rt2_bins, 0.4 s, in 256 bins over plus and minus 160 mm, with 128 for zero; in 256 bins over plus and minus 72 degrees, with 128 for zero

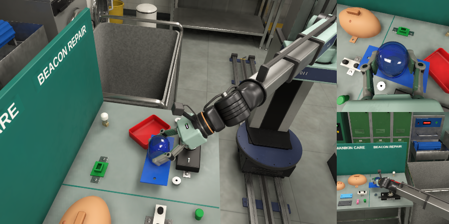R 801 -661 112, 28 -78 -56, -94 -34 0, 56. Camera 1228 -602 651, -73 -6 -68, -13 99 6

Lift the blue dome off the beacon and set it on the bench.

0 129 128 87 128 128 128 133
